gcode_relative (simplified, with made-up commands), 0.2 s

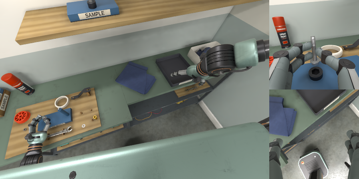R 417 -339 1128, 40 -12 -91, -43 -90 -7, 126, tips 0 -75 146, 12 74 147, -12 74 147. L 420 517 912, 100 3 4, 4 -99 -15, 4, tips 0 11 145, 12 -12 146, -12 -9 146. Base. Camera 119 -11 1574, 52 -9 -85, -17 -99 0

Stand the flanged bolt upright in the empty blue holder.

T2 G91 G1 X-6.6 Y0.1 Z-2.4 A0.2 B-0.2 C0.3 S0.0
